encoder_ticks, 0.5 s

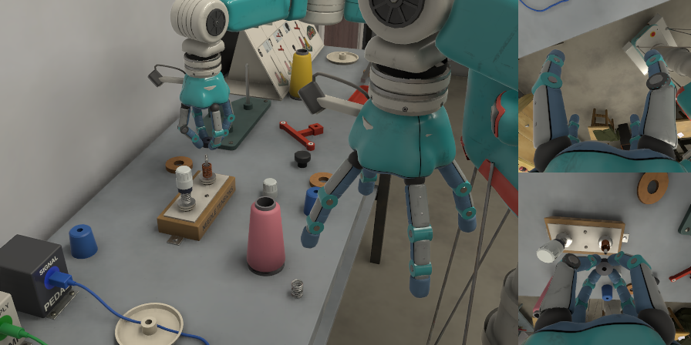R joints 91 40 -71 63 92 -94 -159, 589 -188 125, 0 0 -100, -93 -37 0, 19, tips 0 -16 122, 15 0 122, 0 16 122, -17 0 122. L joints 108 76 -76 98 -65 102 -41, 445 304 284, 0 0 -100, 0 -100 0, 126, tips 0 73 123, 73 0 123, 0 -73 123, -73 0 123. Torso joints 340. Base. Camera 612 698 599, -11 -84 -52, -99 13 -1
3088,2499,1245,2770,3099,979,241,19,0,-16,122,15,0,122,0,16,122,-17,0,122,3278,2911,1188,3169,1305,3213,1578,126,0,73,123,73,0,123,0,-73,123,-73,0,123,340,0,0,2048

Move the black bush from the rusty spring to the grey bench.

3084,2498,1231,2955,3112,1003,424,4,0,-10,120,6,0,118,0,6,118,-9,0,118,3280,2910,1189,3167,1305,3215,1578,126,0,73,123,73,0,123,0,-73,123,-73,0,123,339,0,0,2048
